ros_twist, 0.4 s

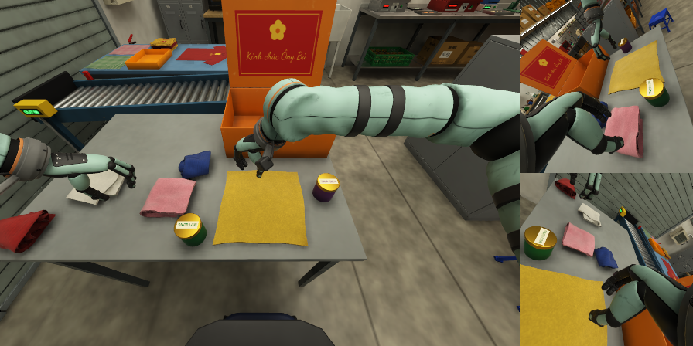R 494 24 147, -5 -6 -100, 61 79 -8, 38, tips 13 14 104, 17 65 105, 3 65 105. L 420 305 167, 0 0 -100, -67 74 0, 37, tips 13 -15 104, 17 -64 105, 3 -64 105. Base. Head 0 36. Camera 211 1 474, 64 0 -77, 0 -100 0

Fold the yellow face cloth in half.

right_twist: {linear: {x: -0.003, y: -0.060, z: -0.007}, angular: {x: 0.03, y: -0.03, z: -0.30}}
right_gripper: {position: 0.043}
right_thumb: {thumb_x: 0.000, thumb_y: 0.000, thumb_z: 0.000}
right_index: {index_x: 0.000, index_y: 0.000, index_z: 0.000}
right_middle: {middle_x: 0.000, middle_y: 0.000, middle_z: 0.000}
left_twist: {linear: {x: 0.043, y: -0.068, z: -0.007}, angular: {x: 0.00, y: 0.00, z: 0.27}}
left_gripper: {position: 0.043}
left_thumb: {thumb_x: 0.000, thumb_y: 0.000, thumb_z: 0.000}
left_index: {index_x: 0.000, index_y: 0.000, index_z: 0.000}
left_middle: {middle_x: 0.000, middle_y: 0.000, middle_z: 0.000}
cmd_vel: {linear: {x: 0.000, y: 0.001}, angular: {z: 0.000}}
head: {pan: 0.00, tilt: 0.00}
